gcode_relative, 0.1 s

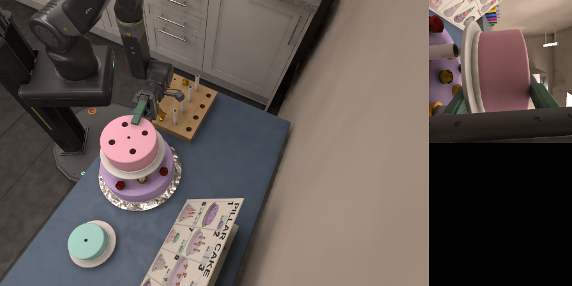R 312 -352 207, -30 -95 1, 0 1 100, 75. Base. Camera 427 -753 869, 14 46 -88, 99 -9 11

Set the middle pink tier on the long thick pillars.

G91 G1 X-0.4 Y0.0 Z-2.3 A0.1 B0.0 C-0.2 S66.8
